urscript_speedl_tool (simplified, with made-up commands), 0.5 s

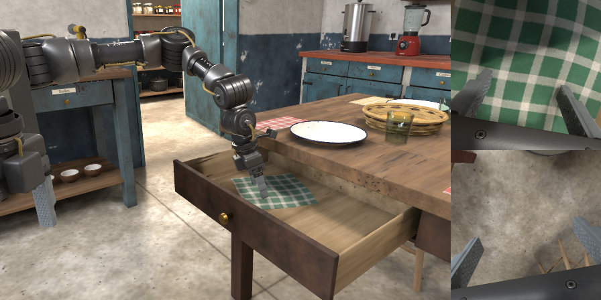R -247 241 333, 0 100 0, 13 0 99, 110. L 96 434 869, 30 95 6, 20 0 -98, 80. Camera 1084, 0 35 94, 100 0 0

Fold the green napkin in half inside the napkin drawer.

right: speedl(in_tool([0.000, 0.000, 0.000, 0.00, 0.00, 0.00]), a=5)
right: rq_move(0)
left: speedl(in_tool([-0.045, 0.034, -0.011, 0.08, 0.01, -0.25]), a=5)
left: rq_move(70)
